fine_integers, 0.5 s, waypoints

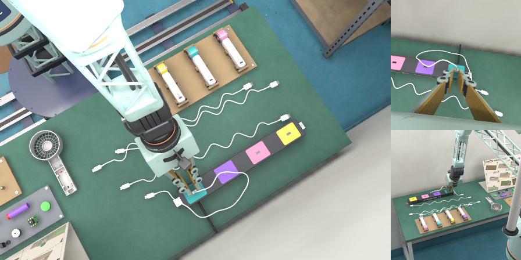R 837 256 67, 50 1 -87, 1 -100 0, 15. Base. Camera 870 241 1024, -17 11 -98, 52 86 1
83711,25552,6669,-30285,-210,-8113,1475,0,0,0

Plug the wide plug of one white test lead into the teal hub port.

83749,25536,6792,-30367,-132,-8104,3003,-7,5,0
